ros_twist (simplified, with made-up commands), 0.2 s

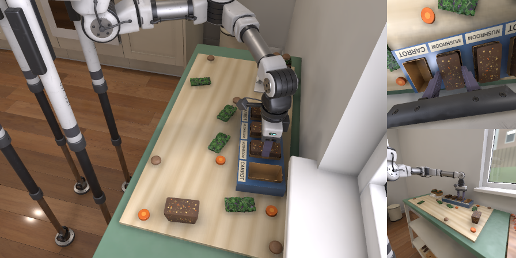R 732 -250 878, 1 0 -100, 11 99 0, 45. Base. Camera 547 -846 1545, -3 70 -71, 100 4 0

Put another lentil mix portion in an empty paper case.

twist: {linear: {x: 0.001, y: 0.002, z: -0.011}, angular: {x: 0.00, y: 0.00, z: 0.00}}
gripper: {position: 0.057}
cmd_vel: {linear: {x: 0.000, y: 0.000}, angular: {z: 0.00}}
